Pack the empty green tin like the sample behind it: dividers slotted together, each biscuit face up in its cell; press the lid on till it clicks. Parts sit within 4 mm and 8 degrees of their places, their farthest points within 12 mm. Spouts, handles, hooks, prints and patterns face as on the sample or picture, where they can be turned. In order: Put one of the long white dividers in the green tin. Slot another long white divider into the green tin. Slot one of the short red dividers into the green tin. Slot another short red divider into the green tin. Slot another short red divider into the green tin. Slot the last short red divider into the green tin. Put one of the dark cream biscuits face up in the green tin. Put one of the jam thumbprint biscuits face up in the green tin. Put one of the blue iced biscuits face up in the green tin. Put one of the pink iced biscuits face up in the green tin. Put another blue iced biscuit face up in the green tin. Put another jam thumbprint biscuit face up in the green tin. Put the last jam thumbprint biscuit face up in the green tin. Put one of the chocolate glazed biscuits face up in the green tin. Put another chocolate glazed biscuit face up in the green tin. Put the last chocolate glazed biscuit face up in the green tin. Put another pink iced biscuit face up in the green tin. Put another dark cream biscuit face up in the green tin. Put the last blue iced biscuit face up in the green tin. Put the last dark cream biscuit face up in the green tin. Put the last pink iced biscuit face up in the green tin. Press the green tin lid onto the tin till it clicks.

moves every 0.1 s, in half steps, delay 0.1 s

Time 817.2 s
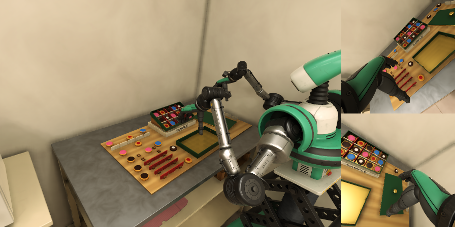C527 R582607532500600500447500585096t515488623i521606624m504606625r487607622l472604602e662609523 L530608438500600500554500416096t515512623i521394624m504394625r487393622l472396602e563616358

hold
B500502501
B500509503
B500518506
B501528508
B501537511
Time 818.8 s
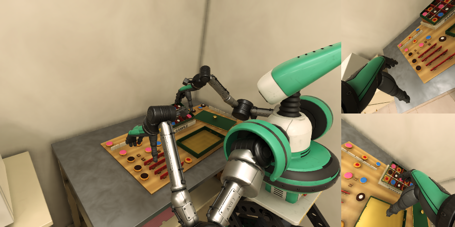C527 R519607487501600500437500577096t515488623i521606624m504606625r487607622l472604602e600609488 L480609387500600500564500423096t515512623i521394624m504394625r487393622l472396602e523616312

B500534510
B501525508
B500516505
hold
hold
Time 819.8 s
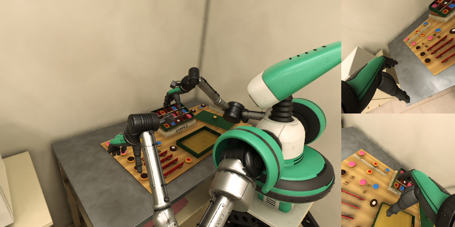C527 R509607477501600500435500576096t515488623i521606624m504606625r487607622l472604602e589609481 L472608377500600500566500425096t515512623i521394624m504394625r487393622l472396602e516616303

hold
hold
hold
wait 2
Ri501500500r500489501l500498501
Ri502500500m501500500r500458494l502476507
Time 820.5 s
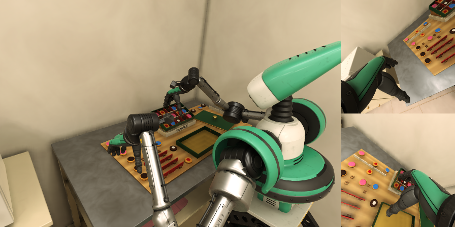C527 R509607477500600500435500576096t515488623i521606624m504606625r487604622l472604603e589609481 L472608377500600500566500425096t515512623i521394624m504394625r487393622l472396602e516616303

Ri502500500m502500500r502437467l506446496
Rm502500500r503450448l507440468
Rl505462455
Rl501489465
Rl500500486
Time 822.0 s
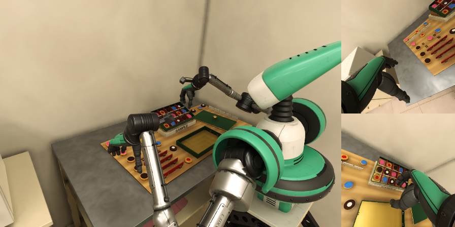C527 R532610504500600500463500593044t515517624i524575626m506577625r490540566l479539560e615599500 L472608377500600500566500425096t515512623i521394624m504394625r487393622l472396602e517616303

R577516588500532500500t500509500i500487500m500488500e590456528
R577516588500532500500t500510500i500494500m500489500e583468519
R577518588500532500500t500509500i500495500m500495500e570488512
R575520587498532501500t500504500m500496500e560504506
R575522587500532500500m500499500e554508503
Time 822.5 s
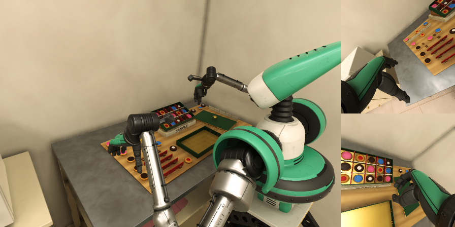C527 R552615526500600500490500600018t515530625i524562626m506563626r490540566l479539560e635594504 L472608377500600500566500425096t515512623i521394624m504394625r487393622l472396602e516616303

R575522587500530500500t500505499i499497499m500495499r500500499l500501499
R576526586500532500500t500502500i500500499m500499500
R575526587500532500500i500501500
R575530587502532499500l501500501
R575530587502532499500r500500501
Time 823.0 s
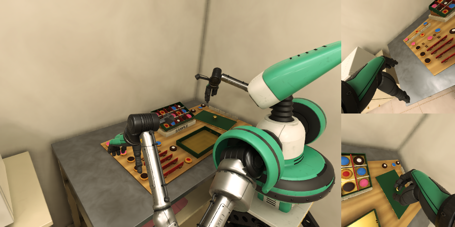C527 R571621548500600500518500598015t515532624i524562625m506561625r490540566l479539559e646596504 L472608377500600500566500425096t515512623i521394624m504394625r487393622l472396602e517616303

R574532585500532500500e526502497
R574534585500532500500e520500498
R573536583502532499500e515500499
R572540582502532499500
R572542582500530500500
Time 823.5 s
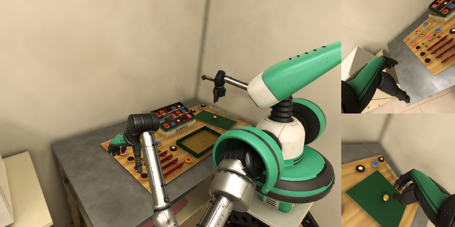C527 R589630569500600500544500590015t515532625i524562626m506561625r490540566l479539560e651597504 L472608377500600500566500425096t515512623i521394624m504394625r487393622l472396602e516616303

R571548580500532500500
R568552579502532499500
R562562573502530499500
R556572565502530499500
R540570549503526501500
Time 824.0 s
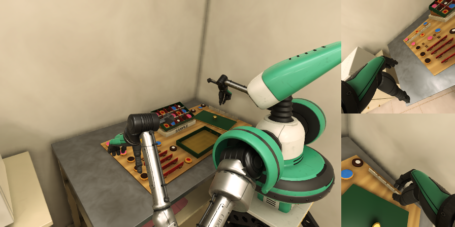C527 R606645588500600499567501574015t515532625i524562626m506561626r490540566l479539560e645600504 L472608377500600500566500425096t515512623i521394624m504394625r487393622l472396602e516616303

R523560531503520501500
R510536515502512499500
R502516504
hold
hold
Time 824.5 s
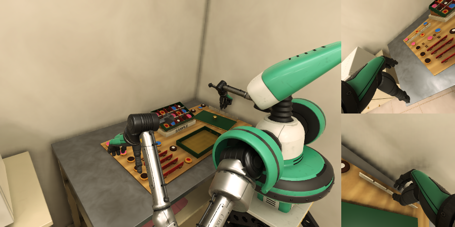C527 R610653592500600500574500568015t515532625i524562626m506561626r490540566l479539560e639603504 L472608377500600500566500425096t515512623i521394624m504394625r487393622l472396602e516616303

hold
R502506499504500498500
R504514500506500494500
R506524499506502494500
R504530500
R503532501
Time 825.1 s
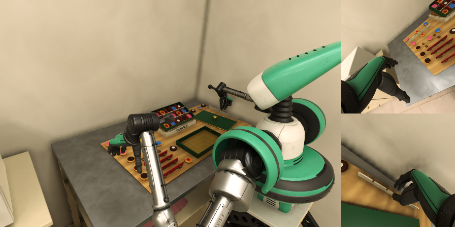C527 R611657592503600503574495567015t515532625i524562626m506561626r490540566l479539560e639605503 L472608377500600500566500425096t515512623i521394624m504394625r487393622l472396602e516616303

R501528502
R501516502
hold
hold
Rt500503500i500497500m500497500
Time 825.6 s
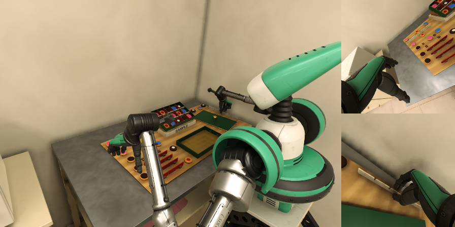C527 R611661593503600503574495567015t515532625i524562626m506561626r490540566l479539560e638606503 L472608377500600500566500425096t515512623i521394624m504394625r487393622l472396602e516616303

Rt500506500i500494500m500495500
Ri500494500m500494500
Rt500505500i500494500m500494500
Rt500505500i500494500m500494500
Rt500505500
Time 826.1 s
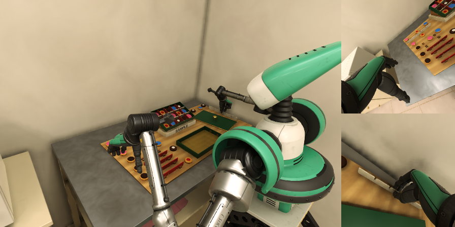C527 R611661593503600503574495567001t515538625i524554626m506554626r490540566l479539560e638606503 L472608377500600500566500425096t515512623i521394624m504394625r487393622l472396602e516616303

Rt500504499i499498499m500498499r500500499l500500499
Rt501508497i499497498m500498498r500500497l500500497
hold
Rt501509497i499494499m500494498r500500497l500500497
Rr500500497
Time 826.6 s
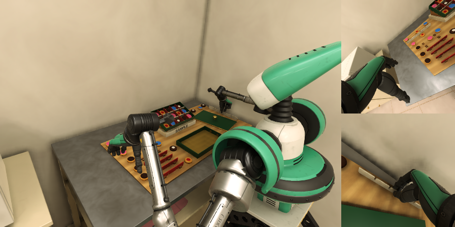C527 R611661593503600503574495567000t515539625i524553626m507553626r490540563l479539557e638606503 L472608377500600500566500425096t515512623i521394624m504394625r487393622l472396602e516616303

Ri499494498r500500497l500500498
Rr500500497l500501498
hold
R500490500
R500472500r500501499l500501498
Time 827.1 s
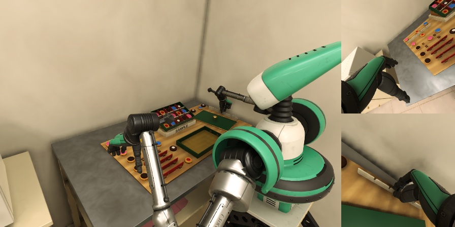C527 R611661593503600503574495567000t515539625i524552626m507552626r490540560l478540554e638606503 L472608377500600500566500425096t515512623i521394624m504394625r487393622l472396602e516616303

R497456495500496500500
R493450483500490500500
R483456461500482500500r499501499
R472466436500472500500
R461476416500464500500e577494490
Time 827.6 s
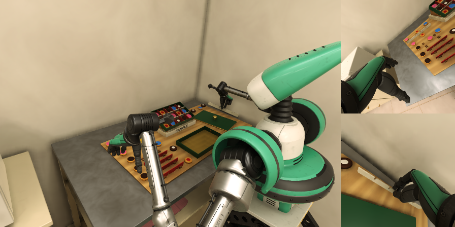C527 R608651586503600504566495575000t515539625i524552626m507552626r490542558l478541553e649604503 L472608377500600500566500425096t515512623i521394624m504394625r487393622l472396602e516616303

R457484409500462500500e570492487
R457488409498460501500
R457492408497460499500
R457492409497460499500
R457496408498462501500
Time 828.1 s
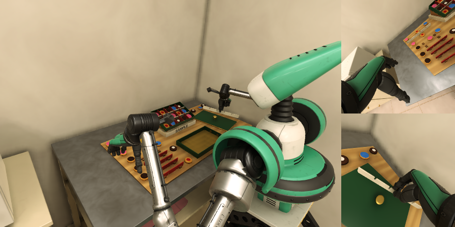C527 R598647565502600505540494591000t515539625i524552626m507552626r490542558l478541552e662603500 L472608377500600500566500425096t515512623i521394624m504394625r487393622l472396602e516616303

R457496409498462501500
R455496408498460501500
R456498410500460500500
R456500410500460500500e511494496
R457500409497460499500e508492498
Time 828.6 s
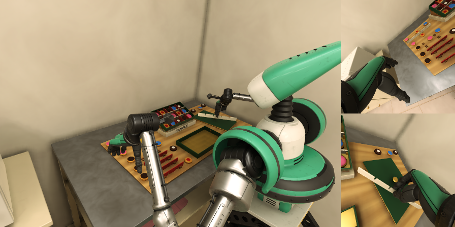C527 R586647541500600506504494600000t515539625i524552626m507552626r490542558l478541552e669602497 L472608377500600500566500425096t515512623i521394624m504394625r487393622l472396602e516616303

R457498409497460499500
R457500409498462501500
R457502409500462500500
R457504409500462500500
R457504409500460500500
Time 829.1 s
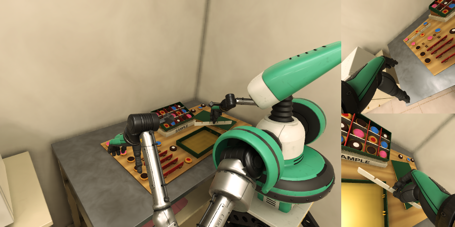C527 R575647518499600505471494595000t515539625i524552626m507552626r490542558l478541552e669603498 L472608377500600500566500425096t515512623i521394624m504394625r487393622l472396602e516616303

R456506410498460501500
R456506410498460501500e474508507
R458510411498462501500
R460512415500462500500
R464518426500468500500t502510497i499497499m499494497
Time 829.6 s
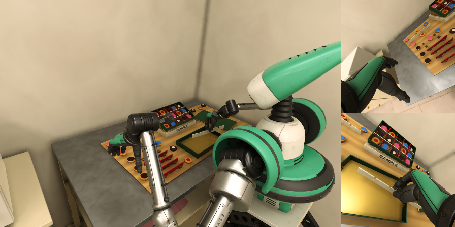C527 R564649495497600504440495580000t515539625i524552626m507552626r490542558l478541552e662606499 L472608377500600500566500425096t515512623i521394624m504394625r487393622l472396602e516616303

R473518446500476500500
R486514469498486501500
R495508487
R501502497500498500500
hold
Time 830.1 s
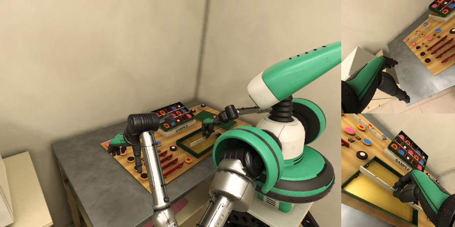C527 R560652487496600504431495572000t516539625i525553626m506552626r490542558l478541552e659609500 L472608377500600500566500425096t515512623i521394624m504394625r487393622l472396602e516616303

hold
R500500500
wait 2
R499502498503496501500
R501506497506492503500
R501512497506492503500
R500514500
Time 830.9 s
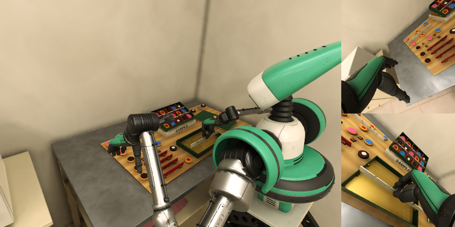C527 R560653487495600506428492569000t516539625i525553626m506552626r490542558l478541552e660609499 L472608377500600500566500425096t515512623i521394624m504394625r487393622l472396602e516616303

R500516500
R500518500
R500518500
R500516500
R500510500
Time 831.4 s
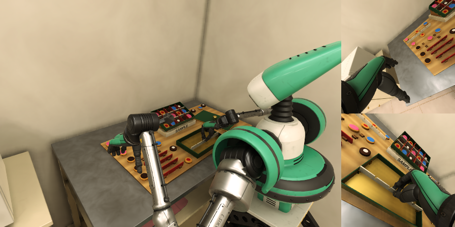C527 R560658487495600507428491569000t516539625i525553626m506552626r490542558l478541552e661611499 L472608377500600500566500425096t515512623i521394624m504394625r487393622l472396602e516616303

hold
hold
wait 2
R502504499
R502508499501500502500
R502512499t500509497i499495498m499495497
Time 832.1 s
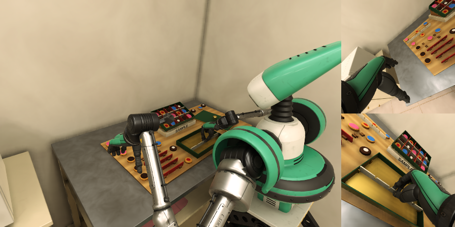C527 R560659487495600507428491569000t516539625i525553626m506552626r490542558l478541552e661611498 L472608377500600500566500425096t515512623i521394624m504394625r487393622l472396602e516616303

R500510500t500507498i499497499m500496498
R500506500t500502500i500499500m500499500
R500502500t500499500i500501500m500501500
Ri500501500m500501500
Rt500498500i500503500m500502500
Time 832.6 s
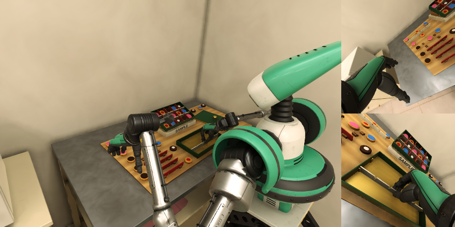C527 R560660487494600507428490569001t516537625i525554626m506553626r490542558l478541552e661612498 L472608377500600500566500425096t515512623i521394624m504394625r487393622l472396602e516616303

Rt500498500i500503500m500503500
Rt500495500i500507500m500507500r500500501l500500501
Rt500495499i499507499m500508499r500498503
Rt500497499m500505499r501497504l501497503
Ri499502500l501498504
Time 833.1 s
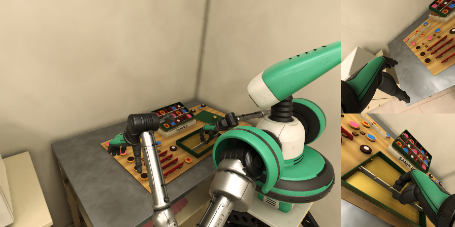C527 R560661487494600507428491569014t515532625i524561625m507561625r490540560l478541553e661612498 L472608377500600500566500425096t515512623i521394624m504394625r487393622l472396602e516616303

Rr500500502l500499502
Rr500500502l500500502
Rl500500502
Rr500500502
Rl500500502
Rr500501501
R502490499r500501501
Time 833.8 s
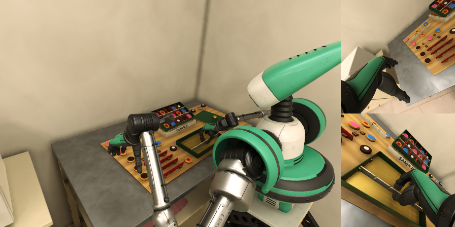C527 R560661487494600507428491569015t516532624i523562626m507561625r490539565l478539559e661612498 L472608377500600500566500425096t515512623i521394624m504394625r487393622l472396602e516616303

R502472499e500484504
R500458500e499480507
R500456500e497480506
R500468500
R500482500
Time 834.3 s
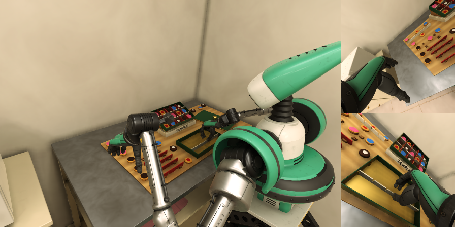C527 R560653487494600507428490569015t516532624i523562626m507562625r490540566l478539559e661608499 L472608377500600500566500425096t515512623i521394624m504394625r487393622l472396602e516616303

hold
hold
hold
B500503500
B500511500
B500522500
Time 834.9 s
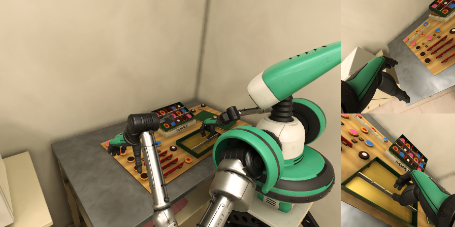C527 R560652487494600507428491569015t516532624i523562626m507562625r490540566l478539559e661608499 L472608377500600500566500425096t515512623i521394624m504394625r487393622l472396602e516616303

B500534499
B501544499
B501551499
B501555500
B500556499
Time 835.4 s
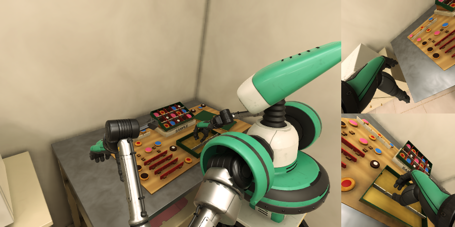C527 R545652474494600507428491569015t516532624i523562626m507562625r490540566l478539559e643608484 L456608364500600500566500425096t515512623i521394624m504394625r487393622l472396602e498616288

B500555499
B500550499
B501543500
B501533500
B500521500
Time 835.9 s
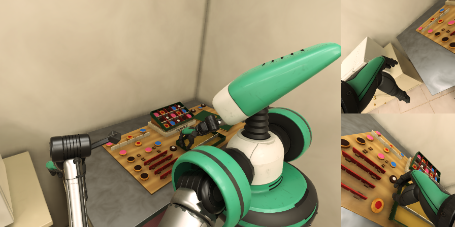C527 R526652458494600508428491569015t516532624i523562626m507562625r490540566l478539559e625608469 L436608347500600500566500425096t515512623i521394624m504394625r487393622l472396602e480616273

B500509499
hold
hold
hold
hold
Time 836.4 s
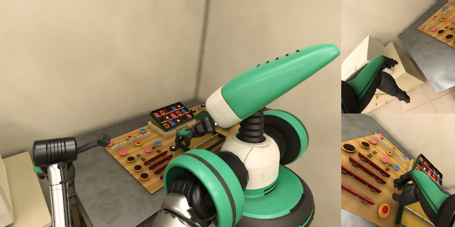C527 R524652456494600507429491569015t516532624i523562626m507562625r490540566l478539559e624608467 L435608346500600500566500424096t515512623i521394624m504394625r487393622l472396602e478616272

hold
hold
hold
hold
hold
